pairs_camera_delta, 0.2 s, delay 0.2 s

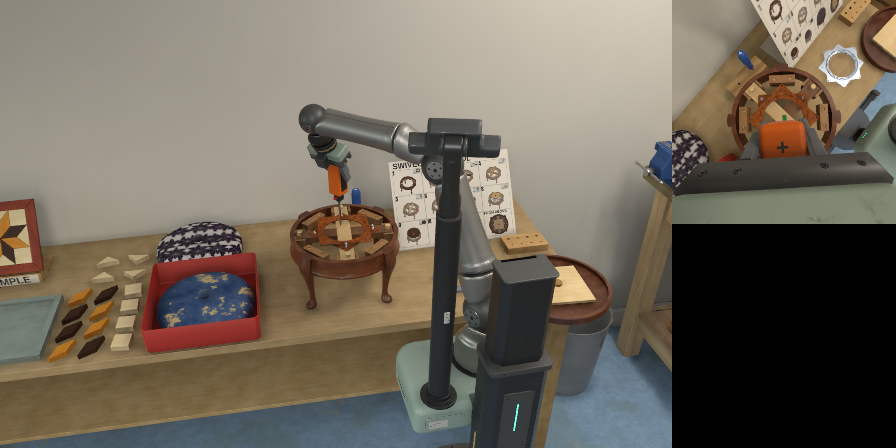R 10 -141 1774, 31 58 75, 78 30 -55, 42. Base. Camera 1224, -5 -84 -53

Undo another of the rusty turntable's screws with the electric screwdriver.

position x=+12 y=+36 z=-47 grip=-10 | base forward=+0 left=+0 turn_left=+0.0
